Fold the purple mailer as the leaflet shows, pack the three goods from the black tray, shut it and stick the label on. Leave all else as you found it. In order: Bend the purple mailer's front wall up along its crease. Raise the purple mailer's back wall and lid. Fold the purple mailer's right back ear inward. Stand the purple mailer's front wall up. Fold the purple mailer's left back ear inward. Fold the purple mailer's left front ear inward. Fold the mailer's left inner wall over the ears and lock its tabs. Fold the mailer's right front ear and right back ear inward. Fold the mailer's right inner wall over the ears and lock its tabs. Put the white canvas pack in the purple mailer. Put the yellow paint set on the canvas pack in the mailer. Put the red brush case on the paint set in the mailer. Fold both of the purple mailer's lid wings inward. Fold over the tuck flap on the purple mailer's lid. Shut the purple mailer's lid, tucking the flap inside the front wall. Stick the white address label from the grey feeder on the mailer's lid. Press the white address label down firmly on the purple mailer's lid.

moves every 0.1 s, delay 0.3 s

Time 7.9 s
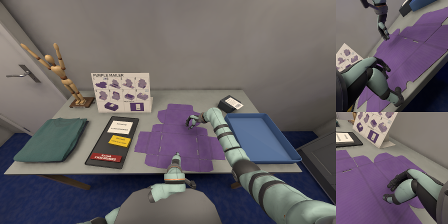C548 R536654356461587470463515592015t513525605i518553606m503553606e576608276 L519659295500599510493510401030t513491592i513433591m505464563e451625231 E500545

Lt500500499m500500501
Ri500502500
hold
R499497499 L499498500
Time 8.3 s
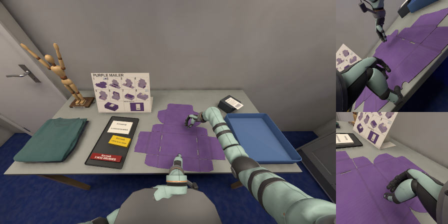C548 R537654357461587471463514592011t513527605i518551606m503551605e576608277 L519659295501599510492510401028t513489591i513433591m506464563e451625232 E500545

hold
hold
hold
Re505498501 L499499499
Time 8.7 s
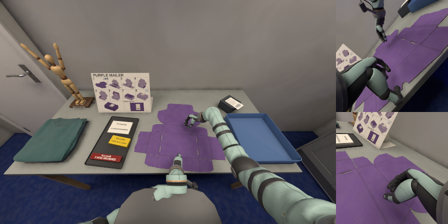C548 R536653357461587471463514592013t513527605i518552605m503552606e576608277 L519659295501599510492510401028t513489591i513433591m505464563e451625232 E500545

Re516493504
Re524488506
Re526485508
R499498499e524484509
Re522482510
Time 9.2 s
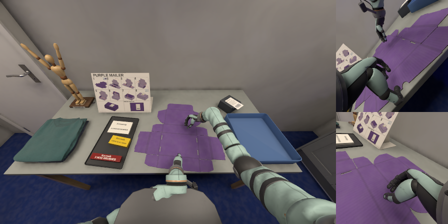C548 R536654357461588471463514592013t513527605i518552605m503552606e582606278 L519659295501599510492510401028t513489591i513433591m505464563e451625232 E500545

Re519480511
Re516478512
R500498499e511482510
Re505491505
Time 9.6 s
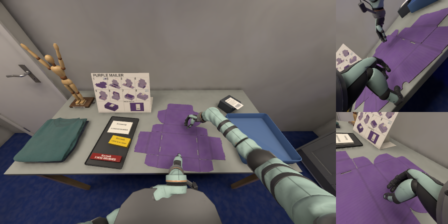C548 R536654356461588471463514592013t513527605i518552605m503552606e592598283 L518659295501599510492510401028t513489591i513433591m505464563e451625232 E500545

hold
hold
R500509499 L500503501
R502520498 L500507503
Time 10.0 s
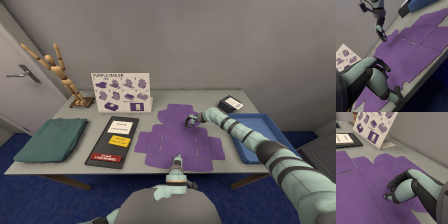C548 R536654356461587471463514592013t513527605i518552605m503552606e595593285 L518659295501599510492510401028t513489591i513433591m505464563e451625231 E500545

R502519498 L501508504
R500514499 L501508504
R499510499 L501508504
R500508498 L501507504
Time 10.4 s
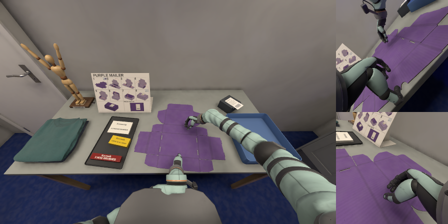C548 R537660356461587471463514592013t513527605i518552605m503552606e591596285 L519661296501599510493510401028t513489591i513433591m505464563e451625233 E500545

R500504498 L500504502
hold
hold
Rm499502502
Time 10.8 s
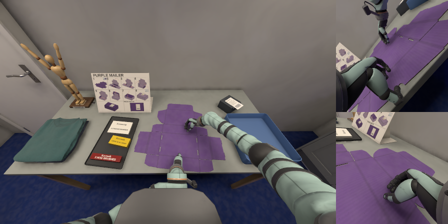C548 R537663357461587472463513592012t513527605i518552605m504550604e589597285 L520665298501599510492510401028t513489591i513433591m505464563e451624235 E500545

Rm499503502
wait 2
Rm499504502 L501498499
hold
Rm499504503
Rm499505503
hold
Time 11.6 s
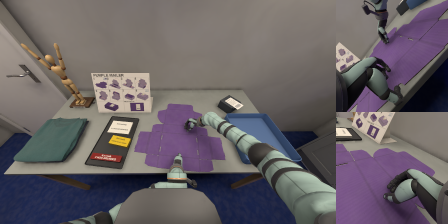C548 R537663357461587472463513592012t513527605i518552605m504550604e589597285 L520665298501599510492510401028t513489591i513433591m505464563e452624235 E500545

R501504497 L500501500
R501507497 L501504501
R502507496m499506504 L501505502
R502507496 L501505502
Rm499507505 L501504502
Rm499508505 L501501504t499500500
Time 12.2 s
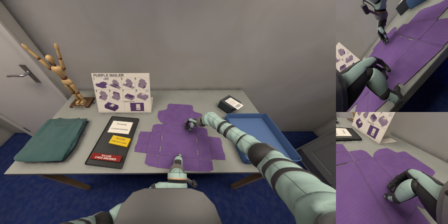C548 R537664357460587472463513592012t513527605i518552605m504550603e589597285 L520667299501599510492510401028t513489591i513433591m505464563e452624236 E500545

L501501506
Rm499508505 L501501506
Rm499509505 L500499505
L500495504
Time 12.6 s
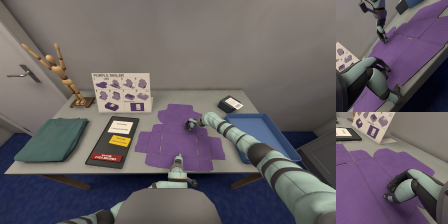C548 R537664358461588472463513592012t513527605i518552605m504550604e589597286 L521668301501599510492510401028t512489591i513433591m505464563e453624238 E500545

Rm499510505 L500488503501500500500t500499499
L500482503e499500501
Rm498511506 L500479504e501500502
L501476505t501497499e504499501
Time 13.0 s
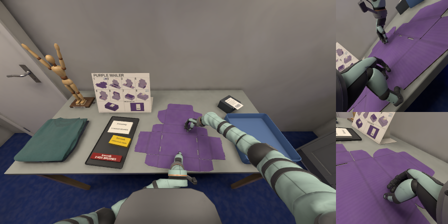C548 R537664358461588472463513592012t513527605i518552605m504550604e589597286 L521667302501599510492510401030t512491591i513433591m505464563e453624238 E500545

L501473507e504499505
L501472509e502498512
Rm498511505 L501472512499500500500t501497498e503497517
L501472514498500500500e504495522
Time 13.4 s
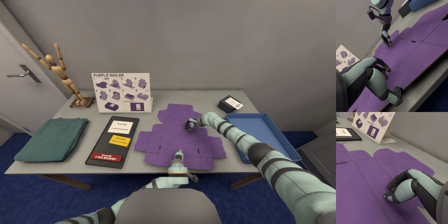C548 R537663358461588472463513592012t513527605i518552605m504550605e589597286 L521657303501599511492511401029t512490591i513433591m505464563e454624239 E500545

Rm498512505 L502472516497499500500t501496498e505493526
L502473518497499501500e505491529
L502474520498500501500e504490531
L503475522498500500500e504489532
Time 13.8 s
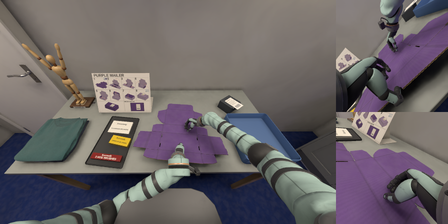C548 R537663358461588473463512592012t513527605i518552605m503551605e589597286 L521645307501600509492509401029t513490591i513433591m505464563e455622248 E500545

L503477523497500500500e504486532
L503479525497500500500e503484533
L503480526498499500500e501481535
L503482527498499501500e501480533
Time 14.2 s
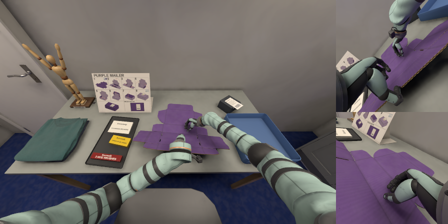C548 R538663358461588473463512592012t513527605i518552605m503551605e589597286 L522633314501600505492505400028t512489590i513433591m505464563e457617262 E500545

L502486522498500501500e502485522
Rm499512505 L501495512t502498499
hold
hold
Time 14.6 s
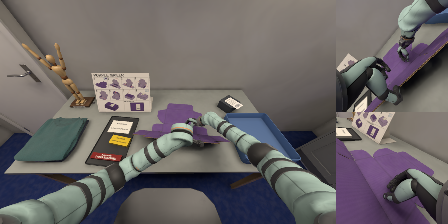C548 R538663358461588473463512592012t513527605i518552605m503551605e589597286 L522625324500600500492500400027t512488590i513433591m505464563e458610274 E500545

L500498500502500500500t502499499
L500494498t502500499
Rm498513506 L500491496502499500500t500502500e500501500
Rm498515506 L501493494503499499500t499503501e495499503
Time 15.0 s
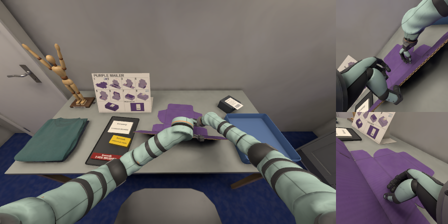C548 R538663358461588473463512592012t513527605i518552605m504551605e589597286 L522624325500600500492500400026t513487590i513433591m505464563e458610274 E500545

Rm498516506 L503507492505500497500e485499504
L505522490507501496500e478502501
Rm497517506 L505530490508501495500e479504498
R502506496499501500500t500498500i500502500m497520506 L506532490509501494500e481504496
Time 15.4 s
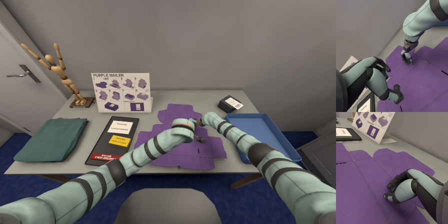C548 R537663357461588472463513592011t513527605i518552605m504549604e589597285 L523621322502600505493505400027t514488590i513433591m505464563e455609274 E500545

R507495494499507502500t500492500i500508500m497526505 L507535491511501493500e484504496
R513484491500514504500t500487500i500513500m497529503 L507538491512501493500e487504495
R515476492500516506500t500483500i500517500m498532498 L508539490513502493500e492504494
R516473494500516507500t500482500i500518500m501516495 L507537490513502493500e497503493
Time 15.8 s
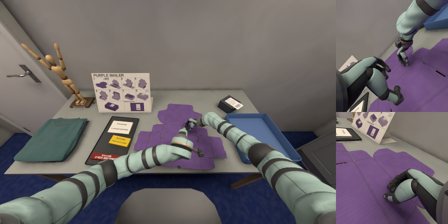C548 R538663357459587473465513593014t513526605i518553605m503552606e593597283 L526635318509598519492520402028t513489591i513433591m505464563e447611273 E500545

R518479497500516507500t500485500i500515500m502503497 L503532492509502495500e501503494
R521487501500515507500m502495499 L501527495505501497500e504503496
R523492504499515507500m501494500 L499525498503500499500e506502497
R525495506499515508500i500501500m501496500 L499522499
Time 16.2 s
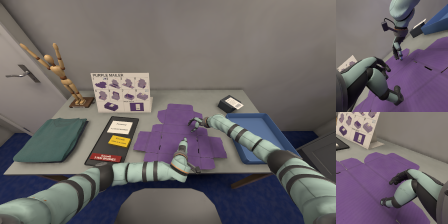C548 R544654354447583485488511599060t512507605i518573606m502585606e606595274 L529653314519591537493539408028t513489591i513433591m505464563e444613269 E500545

R525495507499515508500 L499516499
R525496507499516507500 L499511499
R524495507499516507500 L499508499
R524496507499515507500 L498511499
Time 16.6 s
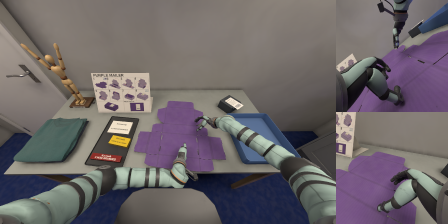C548 R555650357435576497510512599066t512500605i518579606m503579605e611595270 L529664314520589540493542410028t513489591i513433591m505464563e447614267 E500545

R524497508499515507500 L499512500
R523499508499516507500
R520503511499515507500 Lt500504500
R515508514500514507500 Lt500505500
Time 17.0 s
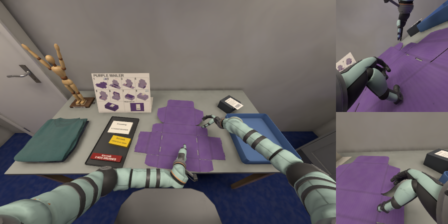C548 R566649362428569512532516594066t512500605i518579606m504579605e613596267 L530665314521590538493540409025t513486590i513433591m505464563e448614268 E500545

R506515517500513507500 Lt500506500
R499519517500511506500
R497513510501506503500 Lt501507500
Lt501507500
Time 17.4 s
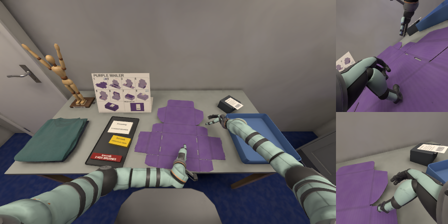C548 R574651368425560528550522584066t512500605i518579606m504579605e609600268 L530665314520591537492539408025t512486590i513433591m505464563e447614268 E500545

R500500501500501500500 Lt501507500
Lt501508500
hold
hold
